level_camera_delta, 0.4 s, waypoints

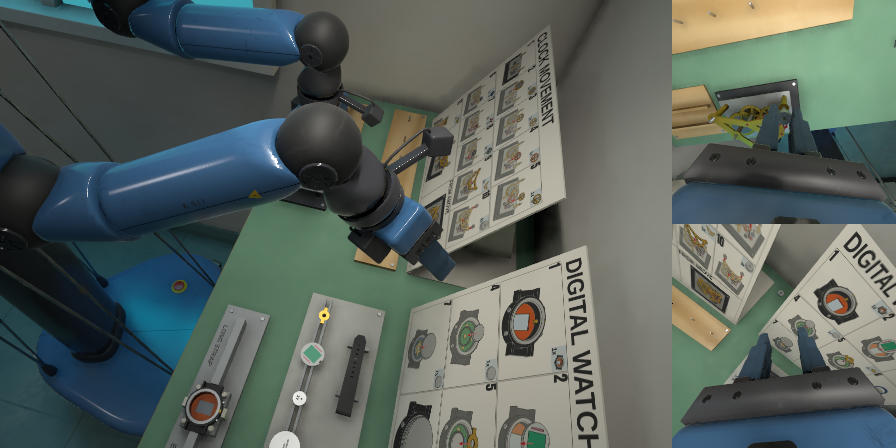R 136 442 275, 61 79 0, 50 -39 -77, 38. L -1 551 542, 0 100 0, -56 1 -83, 18. Base. Camera 1520, 4 81 59, 100 -5 0

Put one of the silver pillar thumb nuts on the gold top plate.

L501505499500500500482 B500500500
